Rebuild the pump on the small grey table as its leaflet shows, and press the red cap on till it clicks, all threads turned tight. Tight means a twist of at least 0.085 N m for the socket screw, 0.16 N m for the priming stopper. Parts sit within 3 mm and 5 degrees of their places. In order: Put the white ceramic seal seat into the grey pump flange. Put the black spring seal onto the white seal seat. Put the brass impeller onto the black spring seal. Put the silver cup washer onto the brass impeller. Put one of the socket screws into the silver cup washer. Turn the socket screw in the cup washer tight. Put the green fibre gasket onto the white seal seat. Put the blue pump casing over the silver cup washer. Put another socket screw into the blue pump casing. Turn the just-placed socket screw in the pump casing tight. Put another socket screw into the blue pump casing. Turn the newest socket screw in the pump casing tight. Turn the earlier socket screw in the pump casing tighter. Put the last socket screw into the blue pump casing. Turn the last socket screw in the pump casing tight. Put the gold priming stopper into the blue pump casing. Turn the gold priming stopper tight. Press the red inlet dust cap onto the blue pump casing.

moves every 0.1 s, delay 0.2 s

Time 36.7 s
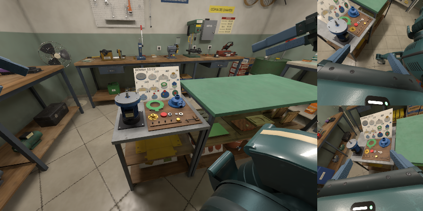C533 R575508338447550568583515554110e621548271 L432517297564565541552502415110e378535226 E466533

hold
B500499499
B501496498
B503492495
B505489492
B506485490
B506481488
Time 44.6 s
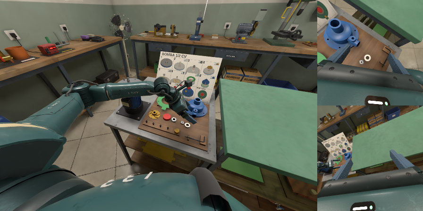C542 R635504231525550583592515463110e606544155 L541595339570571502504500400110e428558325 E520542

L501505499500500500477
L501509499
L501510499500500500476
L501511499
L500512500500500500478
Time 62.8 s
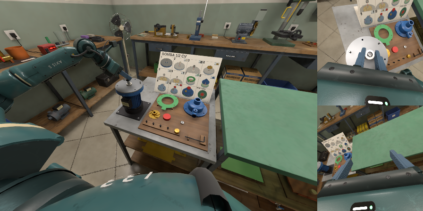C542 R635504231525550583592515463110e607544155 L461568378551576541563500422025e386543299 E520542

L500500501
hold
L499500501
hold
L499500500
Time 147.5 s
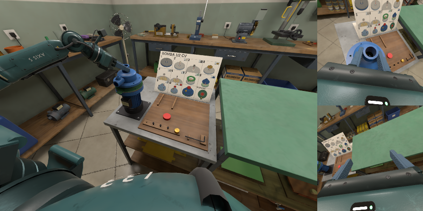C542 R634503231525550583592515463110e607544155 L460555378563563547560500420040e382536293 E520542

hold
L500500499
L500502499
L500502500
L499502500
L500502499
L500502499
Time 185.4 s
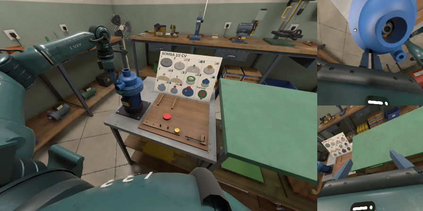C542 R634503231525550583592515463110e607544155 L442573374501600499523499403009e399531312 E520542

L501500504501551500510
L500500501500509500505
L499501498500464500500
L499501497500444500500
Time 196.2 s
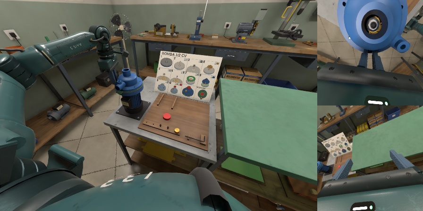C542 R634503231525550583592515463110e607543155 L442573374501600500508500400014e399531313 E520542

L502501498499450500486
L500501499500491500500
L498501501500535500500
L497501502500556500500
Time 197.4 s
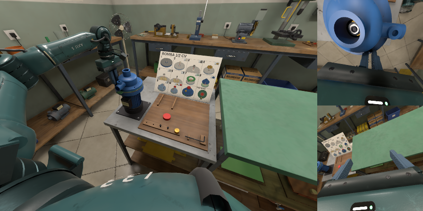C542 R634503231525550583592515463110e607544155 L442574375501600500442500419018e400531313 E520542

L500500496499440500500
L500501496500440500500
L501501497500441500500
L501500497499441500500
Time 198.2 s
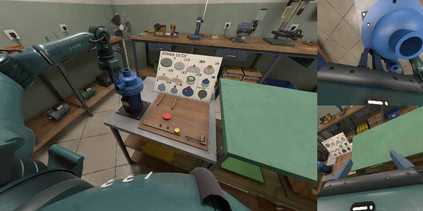C542 R634503231525550583592515463110e607544155 L442574373501600500580499440011e399531312 E520542

L498501504500559500500
L499501504501560500500
L500501504501560500500
L501501504501560500500
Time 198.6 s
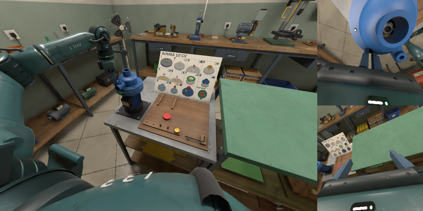C542 R634503231525550583592515463110e607544155 L442574374501600499524499403009e399530312 E520542

L501500504500555500500
L501500503500534500500
hold
L500501501501502499500
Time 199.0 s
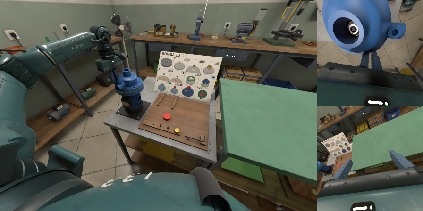C542 R634503231525550583592515463110e607544155 L442574375500600499436500423009e401531314 E520542

hold
hold
L499500500500474500510e499496499
L498500498499449501505
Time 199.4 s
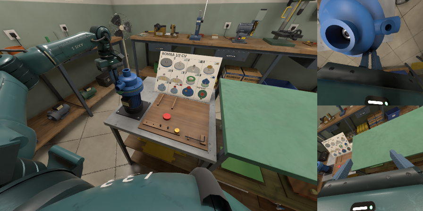C542 R635503231525550583592515463110e607544155 L442574376501600500432501427009e400531313 E520542

L499501497499442501500
L500501496500441500500
L500501496500440500500
L500501497499440500500
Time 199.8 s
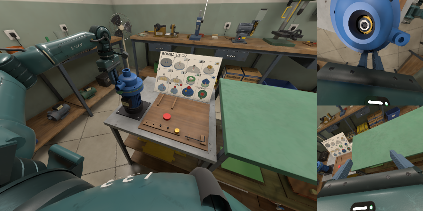C542 R634503231525550583592515463110e607544155 L442574375501600500496500400014e399531312 E520542

L501501497499441500500e499497499
L502500497499449500486
L500501499500491500500
L498501502500535500500
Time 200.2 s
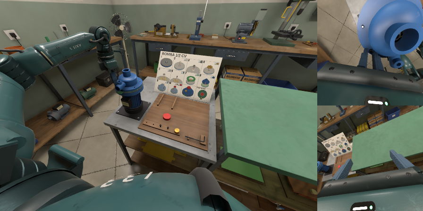C542 R634503231525550583592515463110e607544155 L442574373501600500575499434014e399530312 E520542

L498501503500555500500
L498501504501560500500
L499501504501560500500e501498500
L500501504501560500500
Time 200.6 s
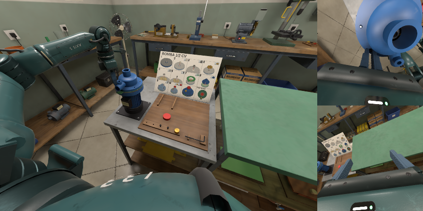C542 R635503231525550583592515463110e607544155 L442574374501600500535499406008e399531312 E520542

L501500504500560500500
L501500504500553500510
L500500502501526500505
L500501500500497500500
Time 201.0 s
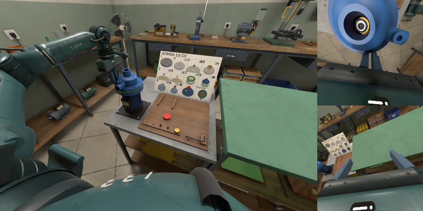C542 R634503231525550583592515463110e607544155 L442574375501600499449500414009e401531313 E520542

L500500499500483500500
L500500499500480500500
L499500499500480500500
L499500498499477500500
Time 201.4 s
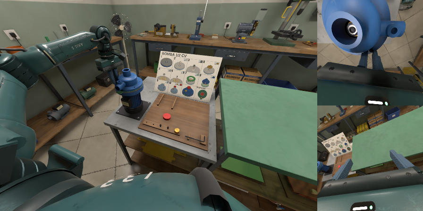C542 R635503231525550583592515463110e607544155 L442574375501600500451500413013e400531313 E520542

L500500498499464500500
L500501497500449500500e497496497
L500501497500443500500
L500501496499440500500
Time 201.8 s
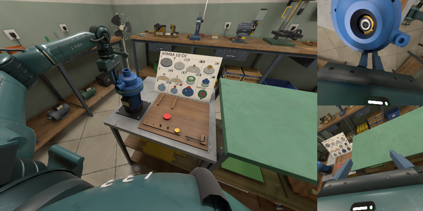C542 R634503231525550583592515463110e607544155 L442574375501600499496499400013e400530312 E520542

L502501497499441500500
L502501498499449500486
L500501499500491500500
L498501501500535500500
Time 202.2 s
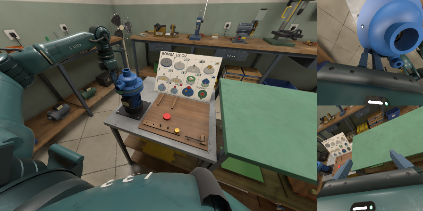C542 R634503231525550583592515463110e607544155 L442574373501600500575499433013e399530312 E520542

L497501502500555500500
L497501503501559500500e501498501
L498501504501560500500
L499501504501560500500
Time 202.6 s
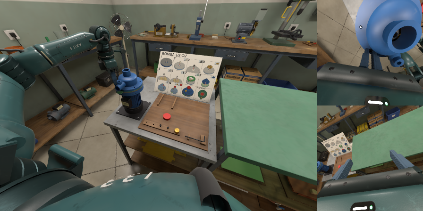C542 R634503231525550583592515463110e607544155 L442574374501600500545499411009e399531312 E520542

L500501504501560500500
L500500504501552500510
L500501502500509500505
L499501499500465500500
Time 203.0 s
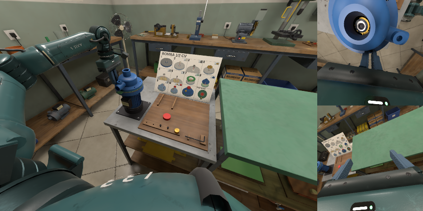C542 R634503231525550583592515463110e607544155 L442574375501600500449500414009e400531313 E520542

L499501497499445501500e498497498
L499501496499440501500
L500501496500441500500
L500501497499440500500
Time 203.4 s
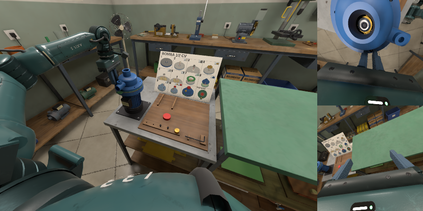C542 R635503231525550583592515463110e607544155 L442574375501600500496500400014e400531313 E520542

L501500497499440500500
L502501498499449500486
L501501499500490500500e500498500
L498501502500535500500
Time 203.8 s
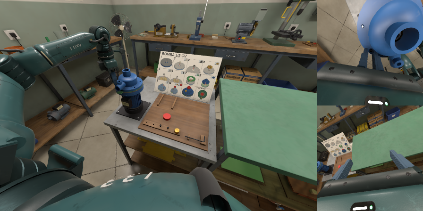C542 R634503231525550583592515463110e607544155 L442574373501600500575499434013e399531312 E520542

L498501503500555500500
L500500500500500500500
hold
hold
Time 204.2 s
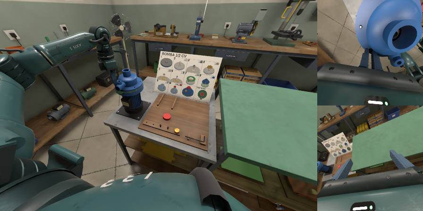C542 R634503231525550583592515463110e607544155 L442574374501600499545499411009e399531312 E520542

hold
hold
L500500500500500500510
L500500500500500500505
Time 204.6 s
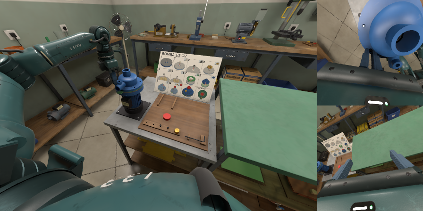C542 R635503231525550583592515463110e607544155 L442574373501600500564499423009e399531312 E520542

hold
L500500501500499500500
L500501501500496500500
L501501501500495500500
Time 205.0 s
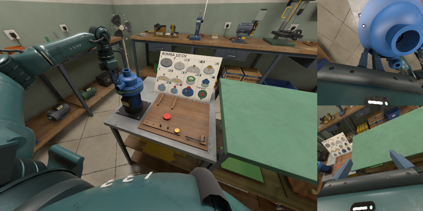C542 R635503231525550583592515463110e607544155 L442574373501600500565499424014e399531312 E520542

L501501501500494500486
hold
L500501501500498500500
hold
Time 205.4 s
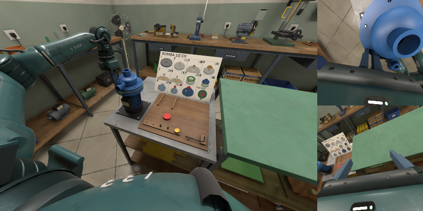C542 R634503231525550583592515463110e607544155 L443574374501600500570499429009e399531313 E520542

hold
hold
L499501502501515500500
L499501502501530500500
L499501502501535500500
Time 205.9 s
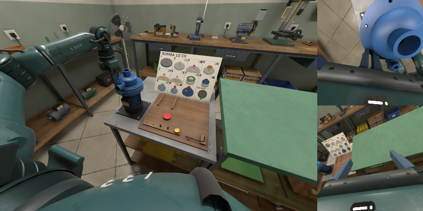C542 R634503231525550583592515463110e607544155 L443574374501600499571499429009e399531313 E520542

L499501502500536500500
L499501502500536500500e501496500
L499501502501534500500
L500500500500498500500
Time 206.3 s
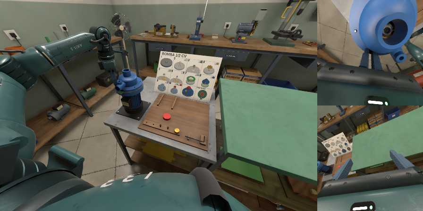C542 R634503231525550583592515463110e607544155 L442574374501600499522499402008e400531313 E520542

hold
hold
L500500500500500500500
hold
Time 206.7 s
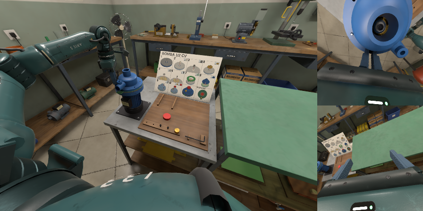C542 R635503231525550583592515463110e607544155 L442574374501600500517499401008e400530313 E520542

hold
L500500501500505500500
L500501502500512500500
L500501502501515500500
L500501502501516500500
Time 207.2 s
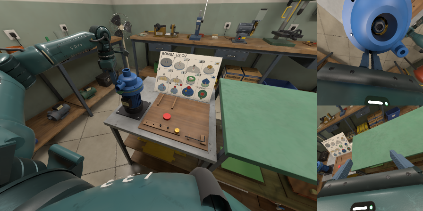C542 R634503231525550583592515463110e607544155 L442574374501600499508499400008e400531313 E520542

L500501502500512500500
hold
hold
L500501502501507500500
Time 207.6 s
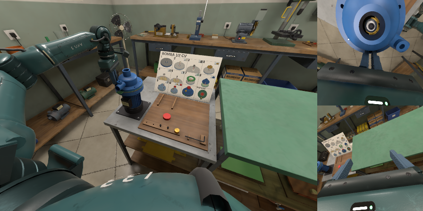C542 R634503231525550583592515463110e607544155 L442574375501600499492499400008e400531313 E520542

L500501502501514500500
L500501502501516500500
L500501502500515500500
L500501502500509500500
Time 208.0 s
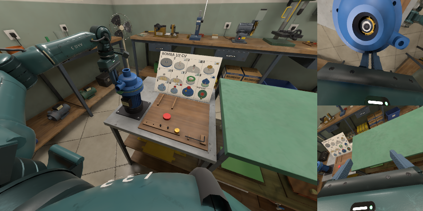C542 R634503231525550583592515463110e607544155 L442574375501600500476500403009e400531313 E520542

hold
L500501502501501500500
hold
L500501502501502500500
